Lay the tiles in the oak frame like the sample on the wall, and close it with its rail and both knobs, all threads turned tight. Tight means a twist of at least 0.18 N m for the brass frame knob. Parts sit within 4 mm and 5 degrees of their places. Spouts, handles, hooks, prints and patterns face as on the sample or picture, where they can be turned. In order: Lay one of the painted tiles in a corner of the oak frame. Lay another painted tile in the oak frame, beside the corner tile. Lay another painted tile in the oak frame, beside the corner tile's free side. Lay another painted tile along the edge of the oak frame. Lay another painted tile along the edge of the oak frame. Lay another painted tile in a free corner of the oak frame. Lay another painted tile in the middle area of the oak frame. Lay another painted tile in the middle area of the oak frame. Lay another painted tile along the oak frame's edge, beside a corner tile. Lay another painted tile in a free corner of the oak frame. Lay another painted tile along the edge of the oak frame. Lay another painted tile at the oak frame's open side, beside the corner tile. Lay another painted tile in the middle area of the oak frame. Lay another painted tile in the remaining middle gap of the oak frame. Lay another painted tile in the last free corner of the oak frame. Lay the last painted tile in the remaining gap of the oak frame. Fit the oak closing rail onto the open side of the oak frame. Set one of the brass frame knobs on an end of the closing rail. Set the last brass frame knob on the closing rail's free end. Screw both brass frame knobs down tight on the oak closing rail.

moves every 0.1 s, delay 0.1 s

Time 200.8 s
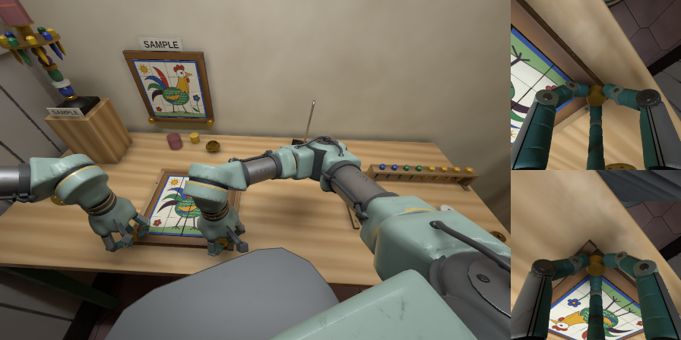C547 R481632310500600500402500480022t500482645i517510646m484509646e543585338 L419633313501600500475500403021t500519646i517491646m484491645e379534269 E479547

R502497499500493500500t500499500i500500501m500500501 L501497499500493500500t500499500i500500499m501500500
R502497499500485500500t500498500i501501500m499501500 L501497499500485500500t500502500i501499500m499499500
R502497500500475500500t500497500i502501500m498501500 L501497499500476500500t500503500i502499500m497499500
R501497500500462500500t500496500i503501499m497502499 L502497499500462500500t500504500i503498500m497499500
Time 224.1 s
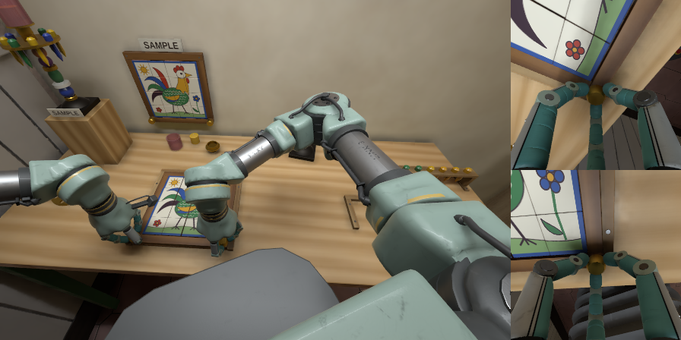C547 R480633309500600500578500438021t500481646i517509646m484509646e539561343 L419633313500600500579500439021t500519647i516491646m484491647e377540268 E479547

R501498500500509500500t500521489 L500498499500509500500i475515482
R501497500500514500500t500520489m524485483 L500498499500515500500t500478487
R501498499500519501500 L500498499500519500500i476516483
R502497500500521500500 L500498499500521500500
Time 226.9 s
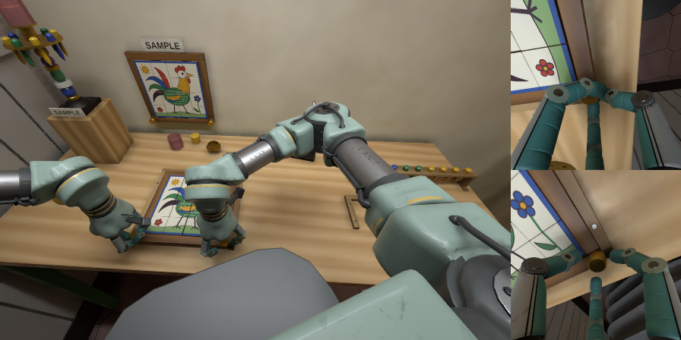C547 R480633310500600500545500411044t500470647i526515646m474515647e541566344 L418634312500600499531499405012t500511643i511513636m489490645e378537270 E479547

hold
hold
hold
L501499500500500500500
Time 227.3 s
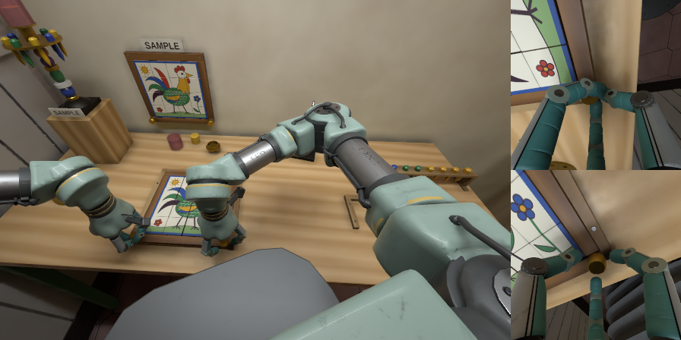C547 R480633310500600500545500411044t500470647i526515646m474515647e542566344 L418633312500600499530499405011t500511644i511513637m488494644e378537269 E479547

hold
hold
R501499500 Lt500485491i480495492m520506488
Li479496492m517504490
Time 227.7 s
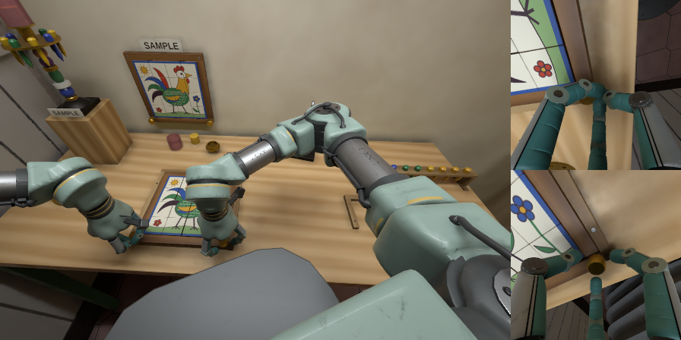C547 R480633310500600500545500411044t500470647i526515646m474515647e541566344 L418633310500600498530498405002t500507642i510510638m494503639e377537269 E479547

Lt500486492
L501499500500500500500
Lm517503488
Lt500487491i480498490
Li480498490
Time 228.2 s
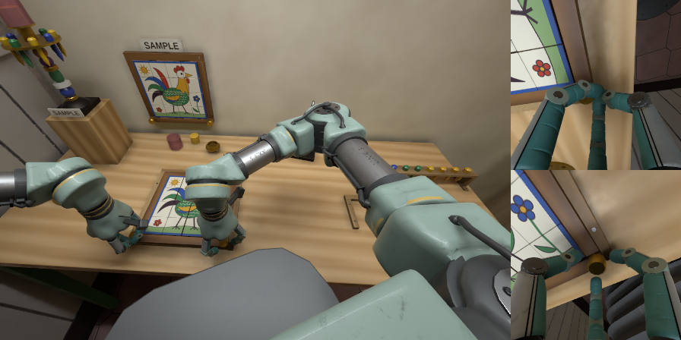C547 R480633310500600500545500411044t500470647i526515646m474515647e541566343 L417633310500600498530498405000t500506642i510508639m495502640e377537268 E479547

L501499499t500488491i481498490m516503488
Lt500489492
Lt500490492i482497490m515503488
L502499501t500491492m514504488
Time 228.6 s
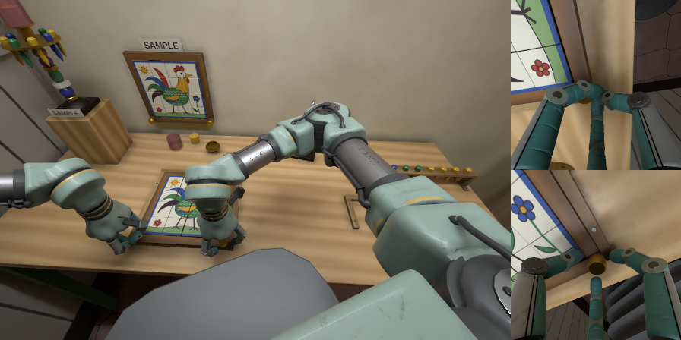C547 R480633310500600500545500411044t500470647i526515646m474515647e541566343 L417633309500600498530498405000t500505641i510507638m496499640e377537267 E479547

Li483497491m514504489
L503498505501499500500t500495494i488499492m510502491
L505498510502497500500t500508500i499493500m497494500
L507498513503495500500t500522505i515484508m482485507
L506498512503492500500t500526506i522479510m478481509
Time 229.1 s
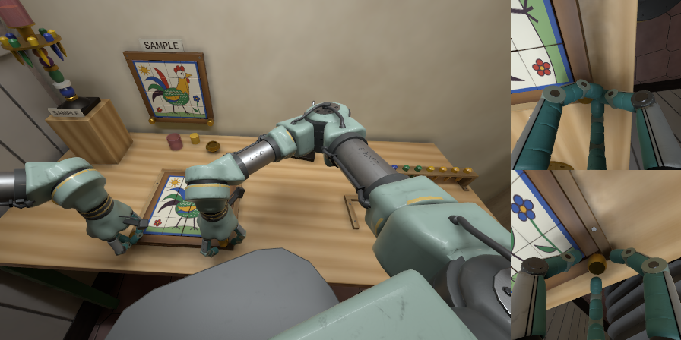C547 R480633310500600500545500411044t500470647i526515646m474515647e541566344 L418633311500600498533499406009t500513641i512508636m489499640e377537269 E479547

L503498509502484500500t500520504i523477511m479481508
L500501503500472500500t500508501i519477510m488489504
L501500499500461500500t500500501i503489502m498498500
L501499497500454500500t500497500i496497500m503502499
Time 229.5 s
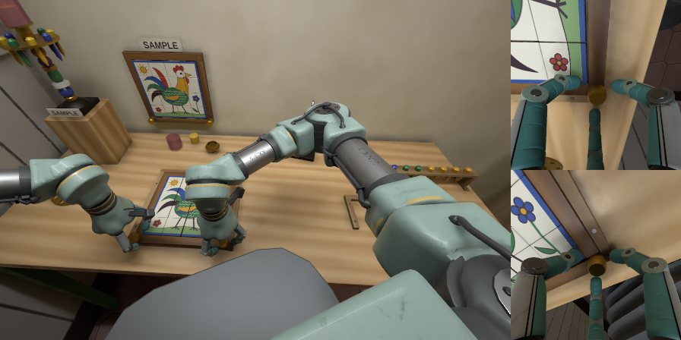C547 R480633310500600500545500411044t500470647i526515646m474515647e541566343 L419633313500600500557500418053t500532646i533484648m470480648e377538268 E479547

L501500497500460500500t500497500i493501499m504504499
L501500498500474500500t500499500
Lt500499501i496502500m502502500
L501499500m502502500
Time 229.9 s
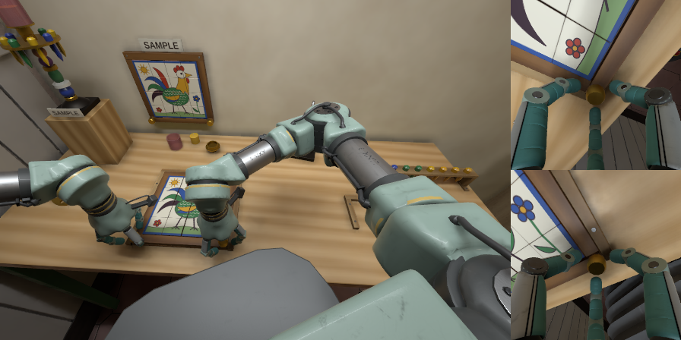C547 R480633310500600500545500411044t500470647i526515646m474515647e541566343 L419633313500600500583500444044t500529646i527485647m474484647e376541268 E479547

Li498501500
Lt500499500
L501498499500501500500t500492500i493504500m506504500
L502498499500502500500t500488500i489506500m510506500
L502498500500503500500t500488500i489506500m510507500
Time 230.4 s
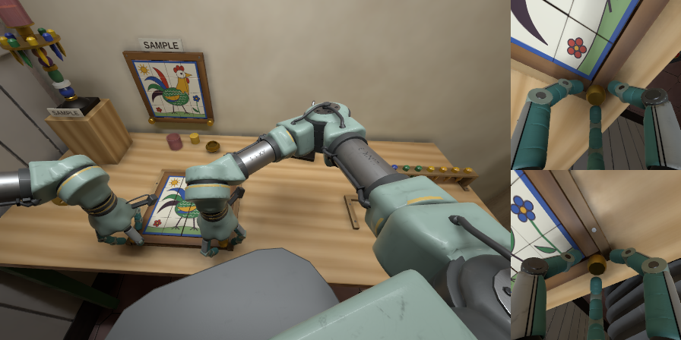C547 R480633310500600500545500411044t500470647i526515646m474515647e541566343 L419633313500600500582500443031t500523647i521488647m480488647e376540268 E479547

L502498500500504500500t500494499i494503499m506504499
L501499500500504500500t500494497i491505495m508505496
L501499499501504500500t500486492i482511488m518510488
L501499499501504500500t500484491i480512487m520511487
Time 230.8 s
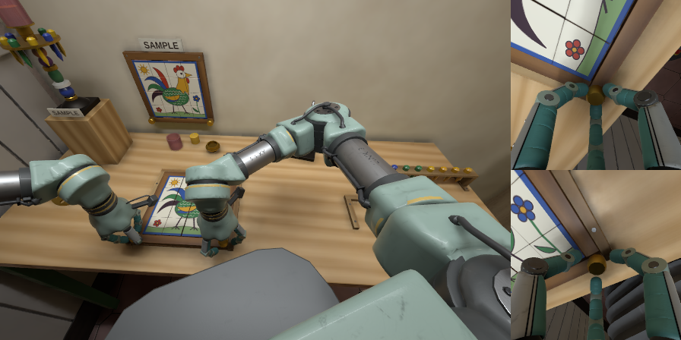C547 R480633310500600500545500411044t500470647i526515646m474515647e541566343 L419633313500600500580500440022t500519647i516490647m483491647e376540268 E479547

L501498499500504500500i482512488
L501498499500507500500
L501498499500514500500t500484492i481513488m521511488
L501497499500520500500t500482490i479515485m524512485
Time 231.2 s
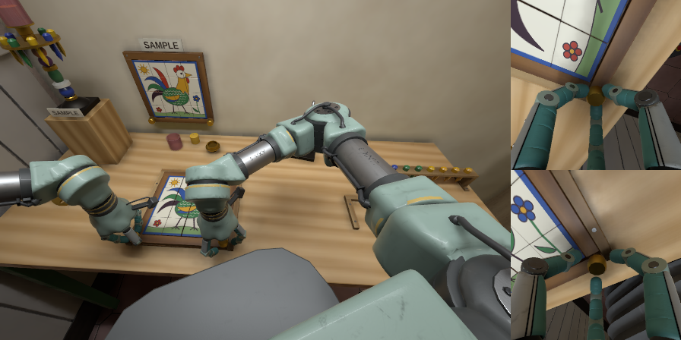C547 R480633310500600500545500411044t500470647i526515646m474515647e541566343 L419633313500600500575500433021t500518646i515490646m483491646e376540268 E479547

L500497499500523501500t500480489i477517483m527513482
L500497499500524501500t500479488i477519482m528513481
L501497500500524500500m528511482
L501497500500520500500i478521482
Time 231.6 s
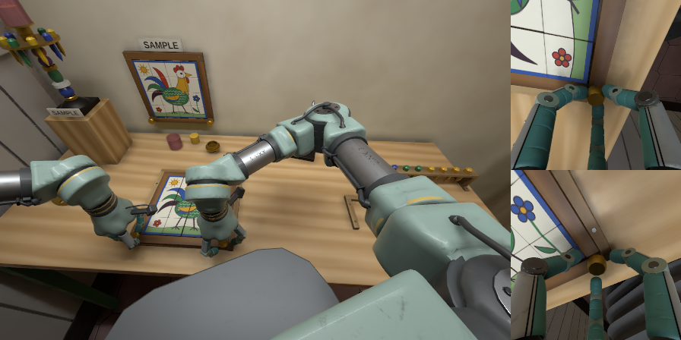C547 R480633310500600500545500411044t500470647i526515646m474515647e541566343 L419633313500600500554500416020t500518646i513487646m482495645e377539268 E479547

Li480523482m529508482
Li481524483m531506482
Li482525483
L500497499501501500500i482526482m531505482
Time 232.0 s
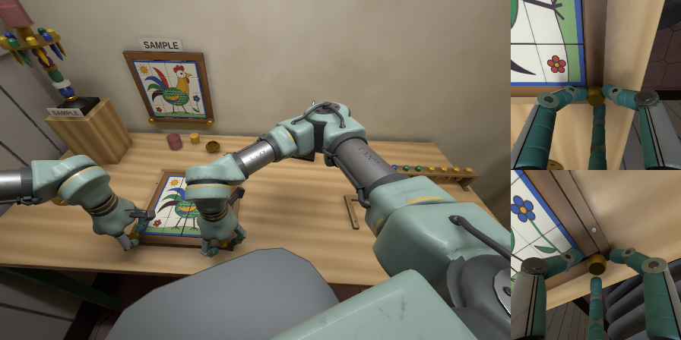C547 R480633310500600500545500411044t500470647i526515646m474515647e541566343 L419633313500600500545500411020t500518646i512486645m482496645e377538269 E479547

hold
Li483527482m532503482
Lt499479488i483528482
R501499499500499500500t500495500i504503500m496502500 L501497500500500500500t500489495i490515492m517504492
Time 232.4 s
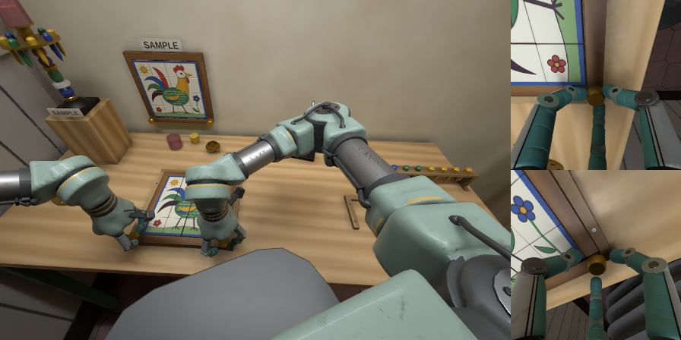C547 R480633310500600500545500411044t500470647i526515646m474515647e541566343 L419633313500600500545500411020t500518646i512487645m483495645e377538268 E479547

R500499499500497500500 L501497500500498500500t500499500i499500500m500501500
R500499499500495500500t500496500m496502500 L502497500500496501500t500501500i501499500m499500500
R500499499500495500500 L502498500500495501500t500502500i502498500m498498500
R500498499500494500500 L502498499500495501500t500503499i503498499m498497499
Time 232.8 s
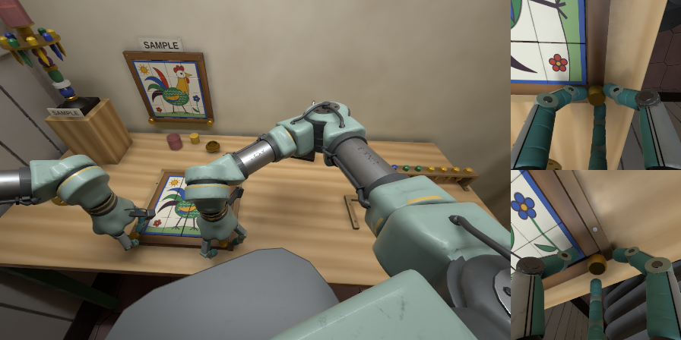C547 R480633310500600500549500413053t500465647i530517646m470517647e541566343 L419633313500600500549500413025t500521646i513485646m479495646e377538269 E479547

R500498499500494500500 L502498499500495500500t500508499i509497500m495494499
R500493499 L501493499500495500500t500514500i514496501m489489500
R502485499501497500500 L500485499t500511501i513498501m491490501
R512477501 L490477502t500507501i509499501m494493501
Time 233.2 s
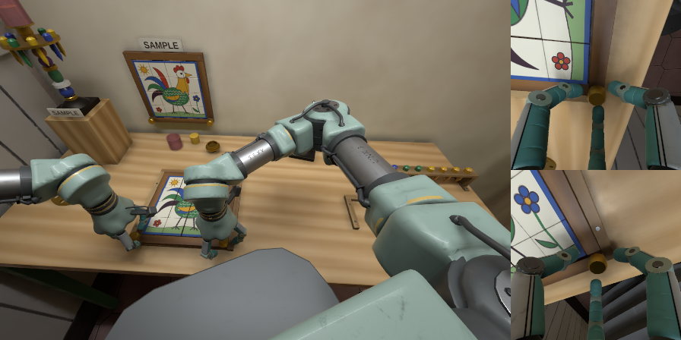C547 R479631310500600500554500416053t500465647i530517646m470517647e540564343 L419631313500600500554500416047t500532646i525482646m471486646e377538268 E479547

R528473503 L475473506i505500500
R544473507 L460473511
R552475508 L451474513m500499500
R549478508 L454477512
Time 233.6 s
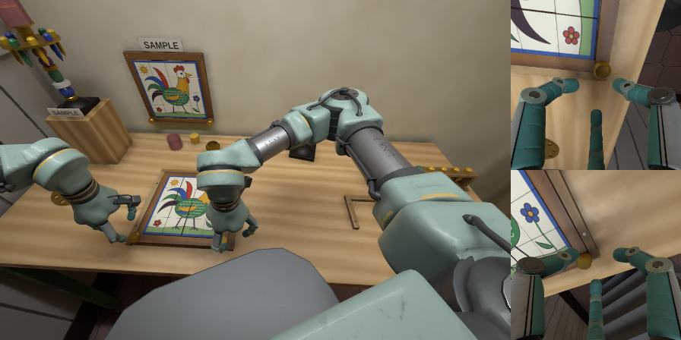C547 R491623312500600501554501416053t500465647i530517646m470517647e552557344 L408623316500600500554500416053t500534647i530482646m470483646e374533262 E479547

R540482505 L462482509
R527488503 L475488506
L487493503
R505497500
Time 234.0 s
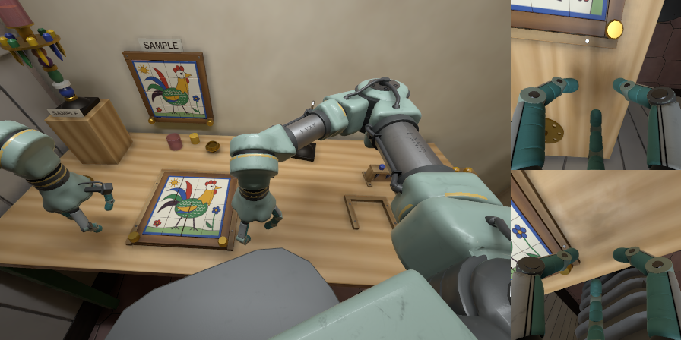C547 R502618313500600500554501416053t500465647i530517646m470517647e564553344 L397618319500600500554500416053t500534647i530482646m470483646e372531259 E479547

hold
hold
hold
hold
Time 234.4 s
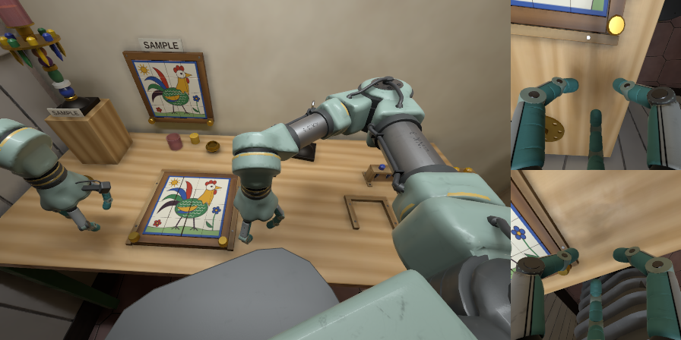C547 R502618313500600500554500416053t500465647i530517646m470517647e564553344 L397618319500600500554500416053t500534647i530482646m470483646e372531259 E479547

hold
hold
R500499499
hold
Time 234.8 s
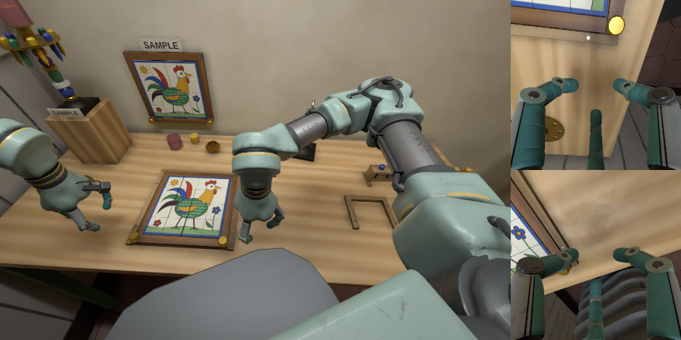C547 R502618313500600500554500416053t500465647i530517646m470517647e564553344 L397618319500600500554500416053t500534647i530482646m470483646e372531259 E479547

hold
hold
hold
hold
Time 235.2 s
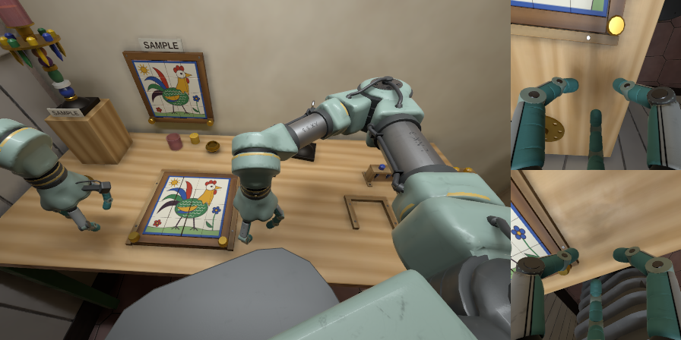C547 R502618313500600500554500416053t500465647i530517646m470517647e564553344 L397618319500600500554500416053t500534647i530482646m470483646e372531259 E479547

done
